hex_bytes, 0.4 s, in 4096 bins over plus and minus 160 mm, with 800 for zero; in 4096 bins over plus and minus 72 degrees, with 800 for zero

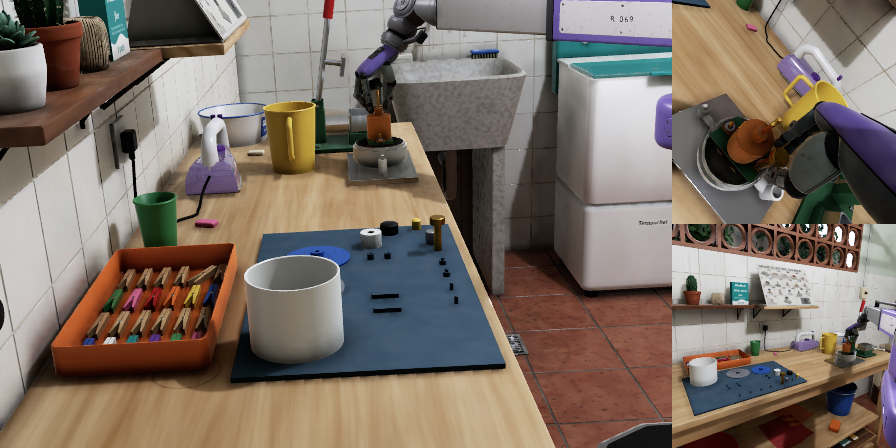R 75 369 1939, 7 100 3, -96 8 -27, 21, tips 15 29 122, 24 66 123, 6 65 122, -9 30 75, -17 31 65. Base. Camera 513, -2 32 95, 100 6 0

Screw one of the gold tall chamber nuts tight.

7FE8077FA7FA8128D1F468038427E78007CF7FF8007D37EE8017FA7E3800800800800800800
